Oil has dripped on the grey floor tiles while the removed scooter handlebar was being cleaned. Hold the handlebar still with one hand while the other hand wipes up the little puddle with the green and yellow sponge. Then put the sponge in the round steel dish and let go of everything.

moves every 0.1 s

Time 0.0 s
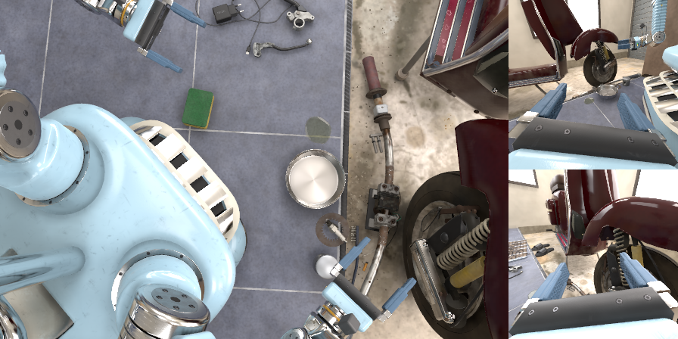C583 R561699232572507569568477431094e533618174 L469711339586507449450525418094e391631369

R500499500500500500495 L500499500
R501503498499500501500 L500501500502502501500
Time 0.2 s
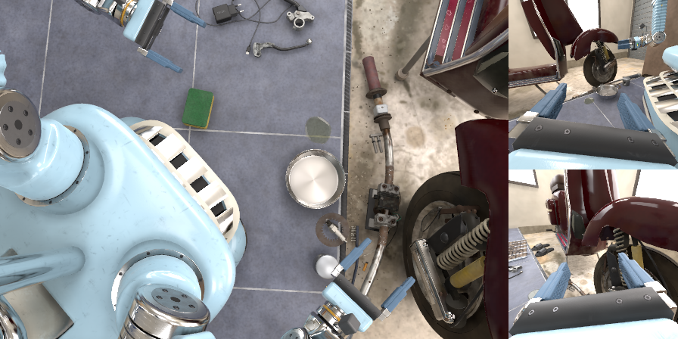C583 R561699232572507569568477431089e533618174 L469711339586507449449525418094e391631369

R502510496497499503497 L501506499504505503500
R503519492494498506500 L502512499507509505500
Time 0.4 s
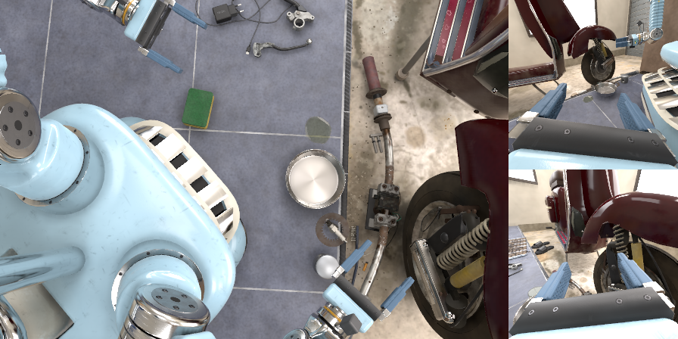C583 R562702231571511569570477432086e533618174 L469713339584511446446527421094e392631368

R505526490491497508497 L502517499509512507500
R506530488489497509500 L502520499510514508500
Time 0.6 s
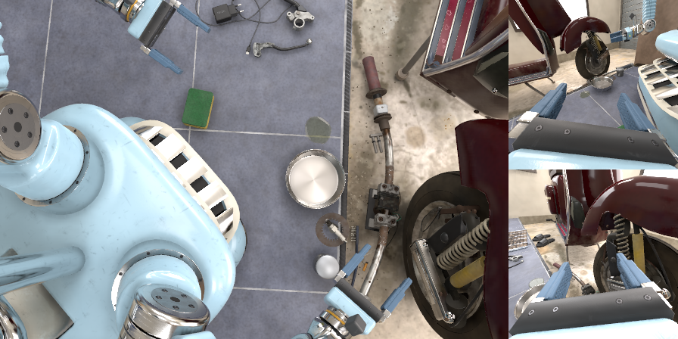C583 R563706229570516570571477434083e533618174 L469715339580516442440529425094e395631369

R506532487489497509500 L502521499511515509500
R506532487489497509500 L502522499511515509500
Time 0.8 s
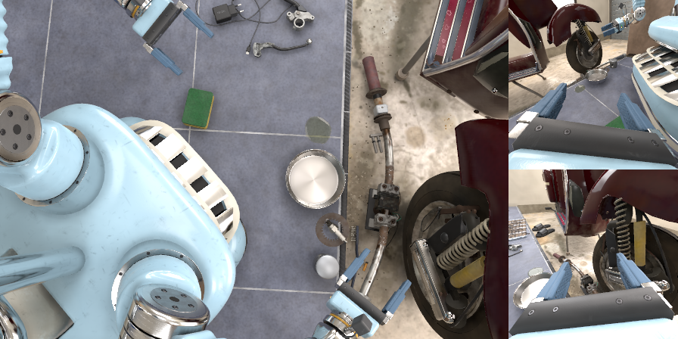C583 R564714226566528570575477438083e533619175 L470721339571527434429530436094e400630368

R506532487489497509494 L502521498512515509500
R506532487489498510500 L501522497512515509500
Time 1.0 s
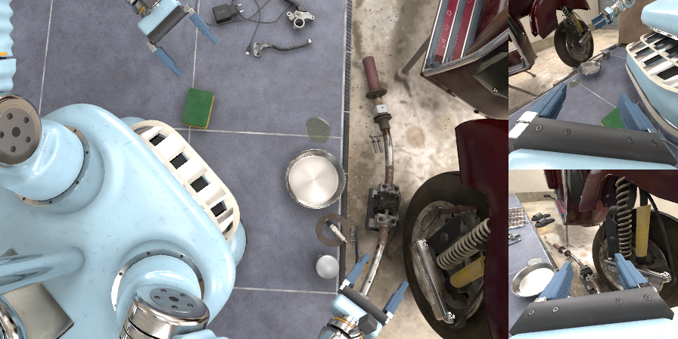C583 R565720224563536569577477441077e534619176 L470725338562536430422530446094e405630368

R506532487489498510497 L500521498512514509500
R506532488489497510500 L499522498511514509500
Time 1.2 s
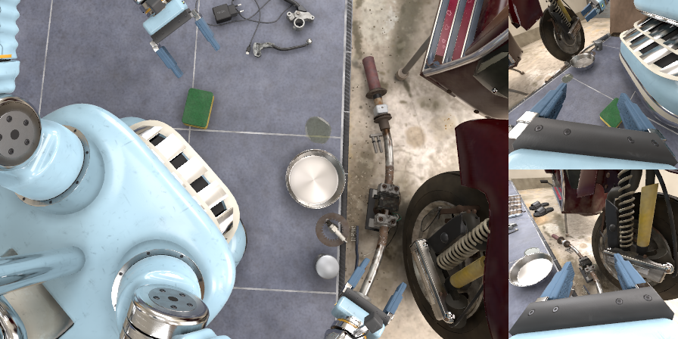C583 R567727221559545567580479444074e535620177 L470729338553544428415530456094e411629367

R506533488489497509497 L499521497511515509500
R506533490489497509500 L499521496511515509500
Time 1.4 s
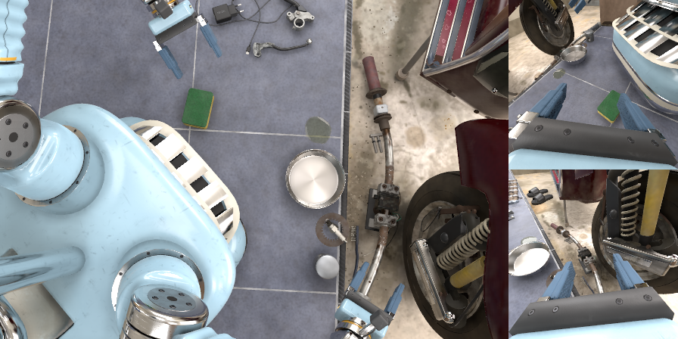C583 R568733219555553565582480447071e536622178 L470734337543552426410527466094e416629366

R506533490489497509497 L499520496512515509500
R506533491489497510500 L498521496512515509500
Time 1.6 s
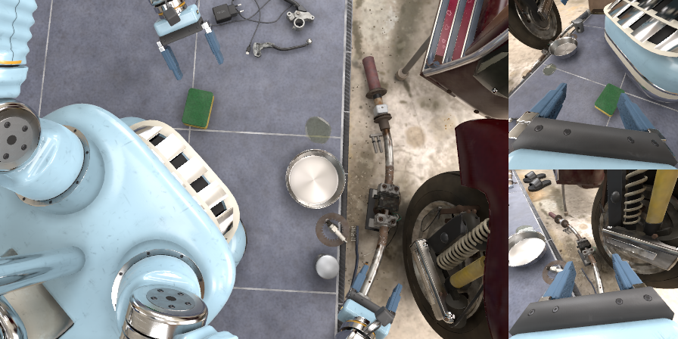C583 R569740217550561562585482450068e538624180 L470738336533560427406524478094e422629364

R506532493489497510497 L497521495511515509500
R506532495489498509500 L496520495511515509500
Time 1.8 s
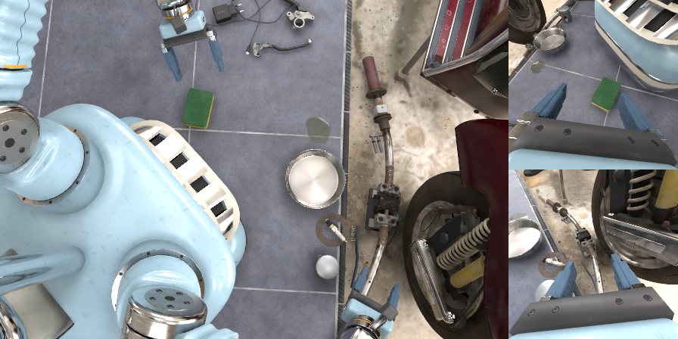C583 R570747216544568558587484453065e540626182 L469742335522567429403520488094e428629362

R506532497489497509500 L497519495512515509500
R505533499488497509500 L496519494512515509500
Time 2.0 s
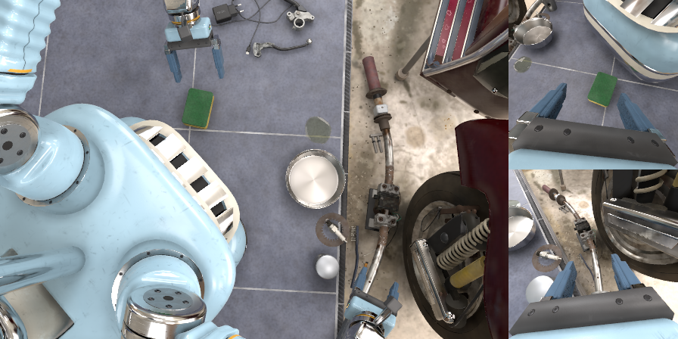C583 R571753215539574554589486456065e542629184 L468746335511573433401514500094e434629359

R506532502489497509494 L495519493511515509500
R506529504489498509500 L495517493510514508500
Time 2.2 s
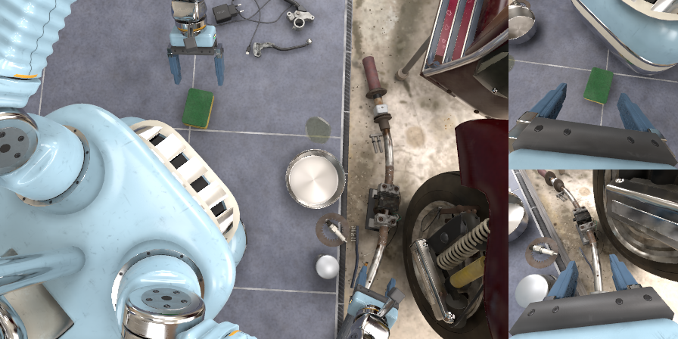C583 R572760216533580549590489458059e544632188 L467750333500578437401508510094e441629356

R505525505491498508500 L496514494510512507500
R504517505493498506500 L496509496508509505500
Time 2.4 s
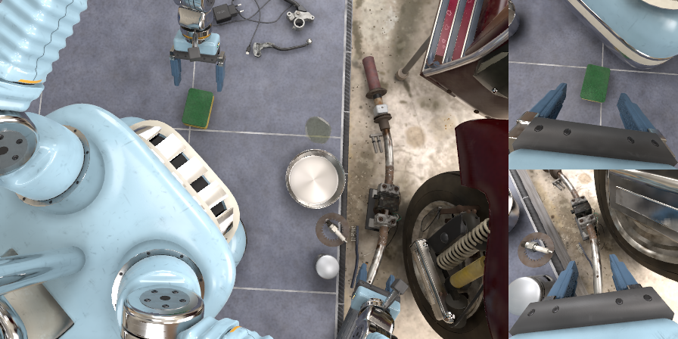C583 R573765217528585545591491460059e546635191 L467753332492582443402503518094e447629352

R502510503496499503500 L497505497505505504500
R502503502 L498502498502503502500
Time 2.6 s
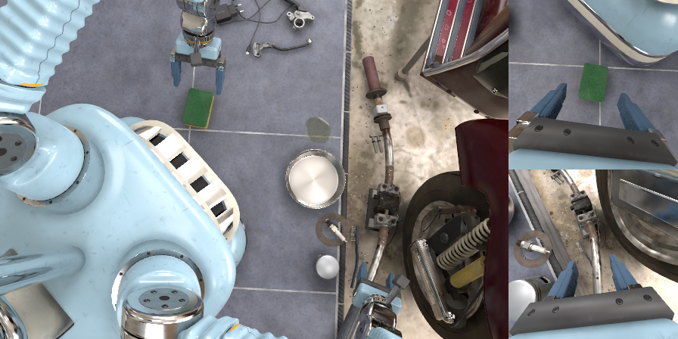C583 R574767217526586543592492461059e547637193 L466754332488583445402500521094e450629350

R500500501499500500497 L500500499
hold
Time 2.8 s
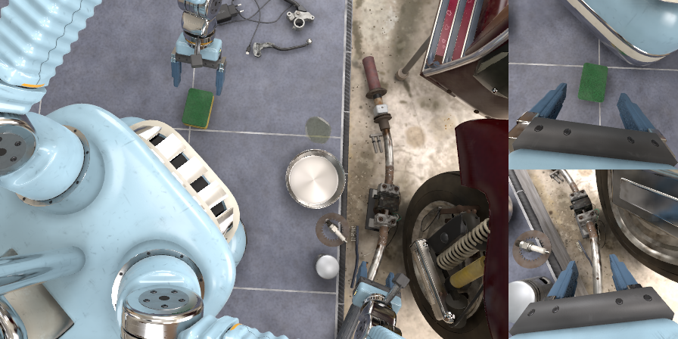C583 R574767218526586543592492461056e547637193 L466754331488583446402500522094e451630349

hold
hold
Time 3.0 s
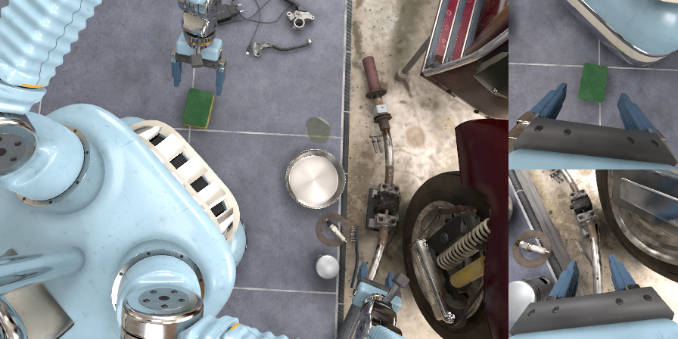C583 R574767218526587543592492461056e547637194 L466754331488583446402500522094e451629349

hold
hold
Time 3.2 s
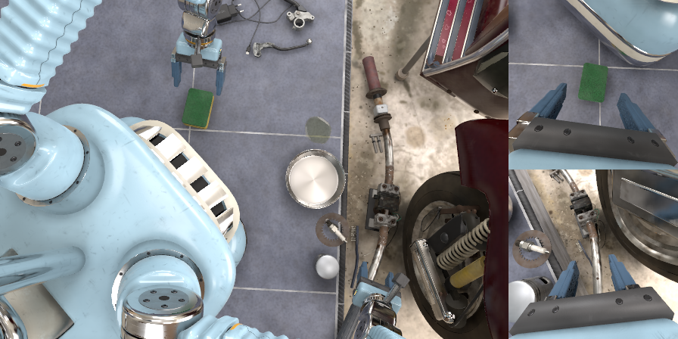C583 R574767218526586543592492461056e547637194 L466754331488583446402500522094e451629349

hold
R499497500 L500498500
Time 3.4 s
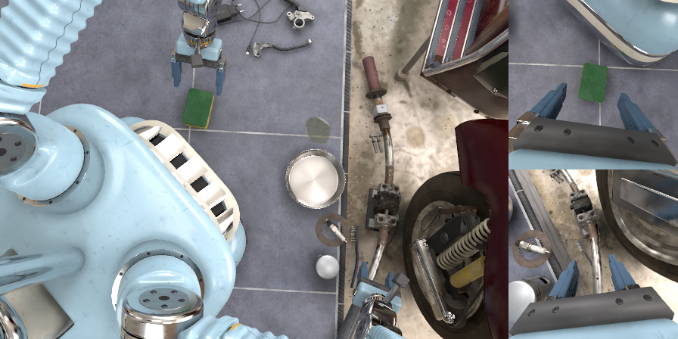C583 R574767218526586543592492461056e547637194 L466754331488583446402500522094e451629349

hold
L499498500
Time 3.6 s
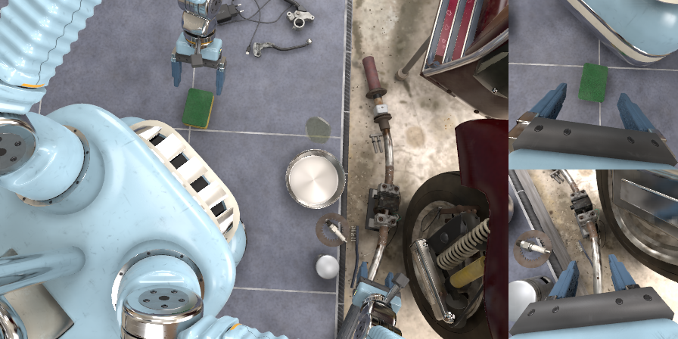C583 R574767218526586543592492461056e547636194 L466754331488583446402500522094e451629349

R500498500
hold
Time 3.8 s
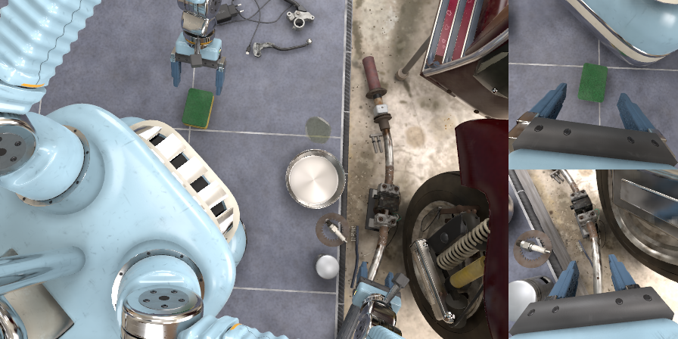C583 R574767218526586543592492461056e547636194 L466754331488583446402500522094e450629349

hold
R503506504500501500500 L499507496
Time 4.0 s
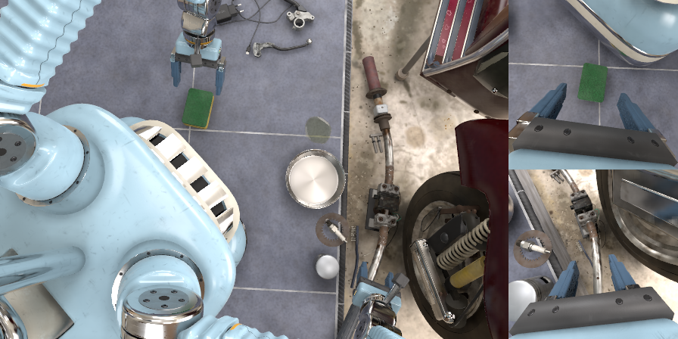C583 R574767218526586543592492461056e547636194 L466754331488583446402500522094e450629349

R507515508 L498516492
R510526513 L496526486
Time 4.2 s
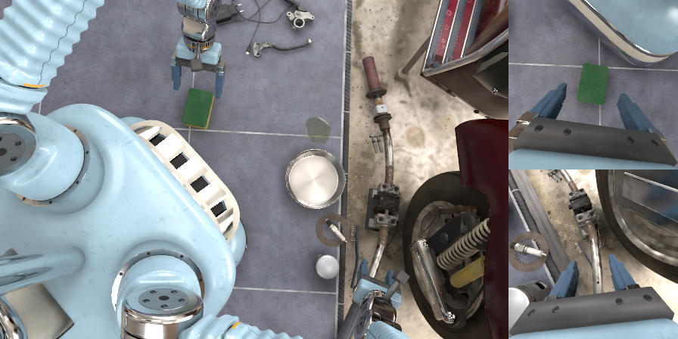C583 R575771219526587543592492460056e548639195 L465758330488583446402500522094e451632350

R512530515500501500494 L495530483500500500493
R511529515 L495529483
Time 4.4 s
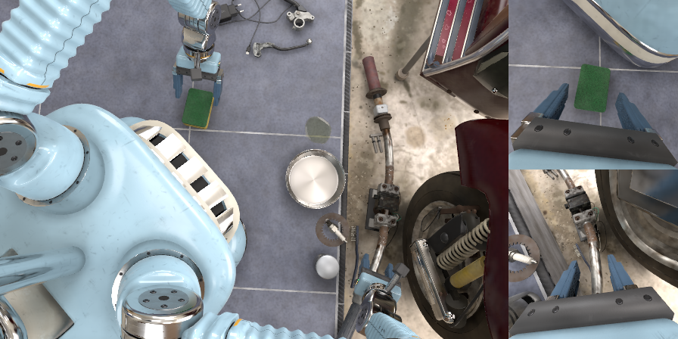C583 R578777223526587543591492460050e549645196 L464764326488583446402500522087e452636350

R509524512499501500491 L496523486500500500494
R507516508 L498516489
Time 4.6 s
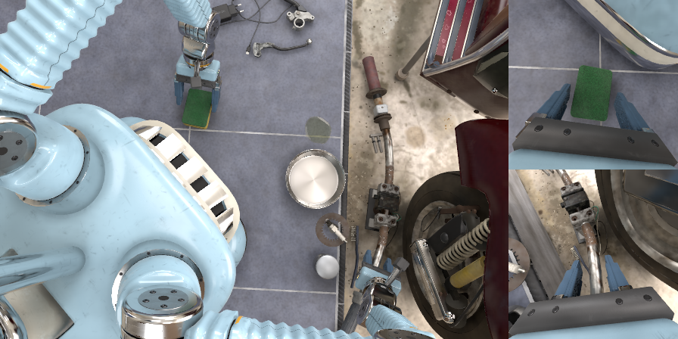C583 R579781224526587542591492460043e550651198 L464768324487583445402500522081e454641350

R504511506 L499510492
R502505503 L500505496
